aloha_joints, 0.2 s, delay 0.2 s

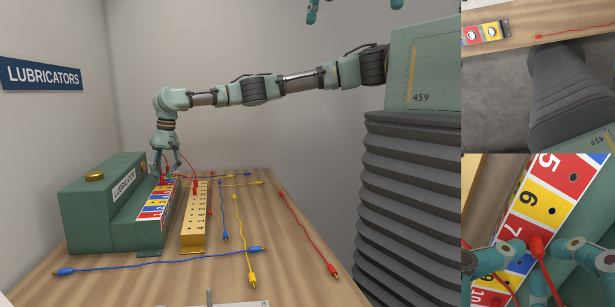R joints 76 44 -73 40 103 -92 43, 632 -521 123, 16 -6 -99, 92 -35 17, 26, tips 0 -22 147, 18 11 146, -18 10 146. L joints 130 9 -85 85 -97 129 -53, 383 -23 519, 0 0 -100, 0 -100 0, 142, tips 0 82 147, 71 -41 147, -71 -41 147. Torso joints 477. Base. Camera 761 344 384, -39 -89 -23, -91 41 -3
[2.262, 0.151, -1.476, 1.486, -1.698, 2.248, -0.929, 1.00, 0.000, 0.082, 0.147, 0.071, -0.041, 0.147, -0.071, -0.041, 0.147, 1.322, 0.770, -1.268, 0.702, 1.789, -1.609, 0.757, 0.19, 0.000, -0.022, 0.147, 0.018, 0.011, 0.146, -0.018, 0.010, 0.146, 0.477, 0.000, 0.000, 0.000]

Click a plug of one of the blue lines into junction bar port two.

[2.262, 0.151, -1.476, 1.487, -1.698, 2.248, -0.929, 1.00, 0.000, 0.082, 0.147, 0.071, -0.041, 0.147, -0.071, -0.041, 0.147, 1.340, 0.787, -1.266, 0.733, 1.804, -1.644, 0.775, 0.20, 0.000, -0.022, 0.146, 0.019, 0.011, 0.146, -0.019, 0.012, 0.147, 0.477, 0.000, 0.000, 0.000]
